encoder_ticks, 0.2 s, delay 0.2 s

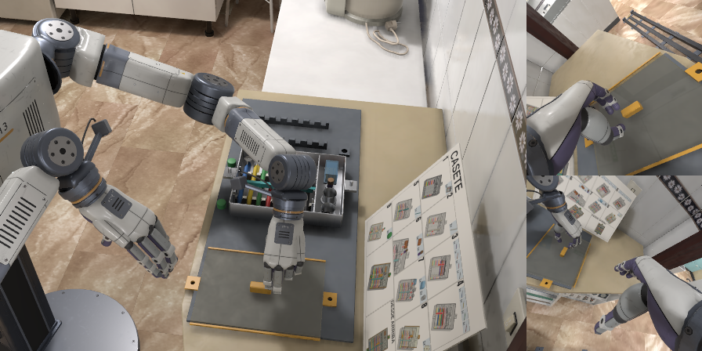R joints 95 48 -68 131 -108 101 -103, 450 -150 268, 0 0 -100, 100 0 0, 96, tips 15 -12 123, 21 106 124, 4 106 125, -13 107 122, -28 104 102. L joints 66 20 -62 67 86 -69 -41, 633 27 54, 0 0 -100, -20 98 0, 27, tips 15 -26 124, 21 -68 125, 4 -67 125, -9 -33 67, -20 -34 60. Torso joints 687. Base. Camera 840 -688 1078, -22 67 -71, 94 33 2
3124,2599,1278,3542,821,3202,875,96,15,-12,123,21,106,124,4,106,125,-13,107,122,-28,104,102,2803,2274,1338,2814,3022,1263,1581,27,15,-26,124,21,-68,125,4,-67,125,-9,-33,67,-20,-34,60,687,0,0,2048

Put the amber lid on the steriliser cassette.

3124,2599,1279,3543,821,3202,876,96,15,-12,123,21,106,124,4,106,125,-13,107,122,-28,104,102,2798,2286,1336,2866,3010,1266,1621,26,15,-26,124,21,-68,125,4,-68,126,-10,-33,67,-19,-34,60,687,0,0,2048
